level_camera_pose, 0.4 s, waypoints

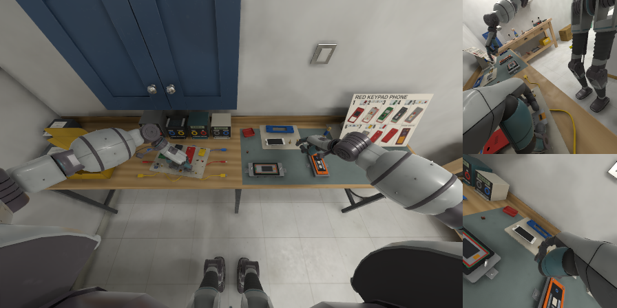R 389 662 437, 0 100 -1, -15 1 99, 0, tips 44 96 117, 40 136 149, 7 50 80. L -272 746 401, -2 100 -9, -98 0 20, 18, tips 24 -31 133, 25 -84 135, 8 -55 86. Base. Head 2 56. Camera 758, 0 83 56, 100 0 0
R597666359500600499485501599000t500500500i500500500m500500500 L432686350498600491402500520018t500500500i500500500m500500500 B500500500 E500500

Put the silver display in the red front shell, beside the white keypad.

L437677350499600491402501519015t500499499i500502499 E499500
